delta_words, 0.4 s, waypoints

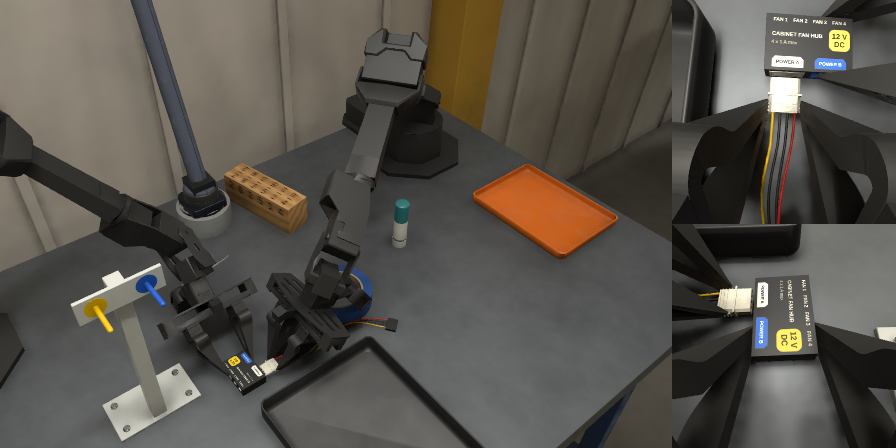R -151 764 564, 46 65 -60, -78 -3 -62, 39. L -87 759 567, -45 84 -31, -60 -3 80, 22. Camera 777, 0 66 75, 100 0 0

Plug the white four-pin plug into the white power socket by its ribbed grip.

R right 0 cw 1 close 9 L left 2 down 2 tipaway 0 close 9
